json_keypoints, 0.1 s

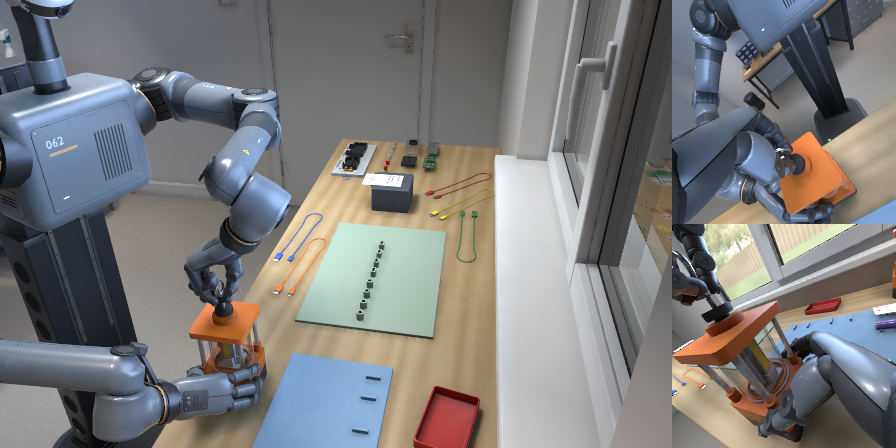R 528 -86 60, -39 78 -50, 89 45 0, 92, tips 17 -9 122, 28 98 125, 6 100 125, -17 98 122. L 514 -62 215, 1 1 -100, 94 35 1, 6, tips 17 -35 124, 25 -59 124, 6 -55 124, -14 -43 56. Base. Camera 1133 -595 797, -50 71 -49, 83 56 -3
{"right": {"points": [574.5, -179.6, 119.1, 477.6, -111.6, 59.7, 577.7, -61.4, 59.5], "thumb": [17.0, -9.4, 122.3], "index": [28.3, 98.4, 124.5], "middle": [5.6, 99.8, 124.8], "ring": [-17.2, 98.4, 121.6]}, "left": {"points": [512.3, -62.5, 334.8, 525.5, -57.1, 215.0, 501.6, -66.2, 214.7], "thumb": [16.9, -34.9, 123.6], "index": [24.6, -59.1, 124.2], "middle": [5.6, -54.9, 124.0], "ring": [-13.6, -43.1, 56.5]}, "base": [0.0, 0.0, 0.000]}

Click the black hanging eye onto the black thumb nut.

{"right": {"points": [574.7, -179.5, 118.8, 484.4, -108.4, 59.1, 571.2, -64.7, 59.1], "thumb": [17.3, 11.5, 125.2], "index": [33.3, 84.4, 126.6], "middle": [2.6, 91.8, 124.9], "ring": [-23.2, 94.2, 122.7]}, "left": {"points": [513.8, -60.9, 335.1, 524.2, -56.5, 215.2, 505.5, -63.6, 215.0], "thumb": [18.7, -49.9, 119.1], "index": [23.6, -50.2, 121.2], "middle": [5.6, -49.7, 121.7], "ring": [-13.5, -43.2, 56.5]}, "base": [0.1, 0.0, 0.000]}
